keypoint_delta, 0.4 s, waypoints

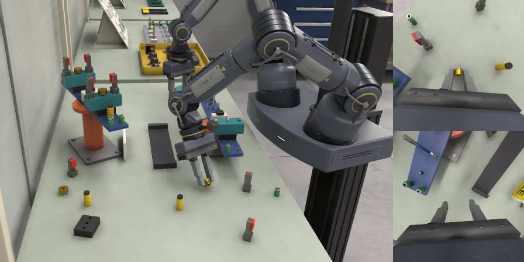R -39 565 1406, 0 100 0, -72 0 -69, 52. L 55 655 994, 31 88 -37, -77 0 -64, 23. Base. Camera 1536, 2 45 89, 100 -4 0

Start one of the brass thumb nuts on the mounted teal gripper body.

R500500499500500501500500501 L542481449443531606408531577 B500500500
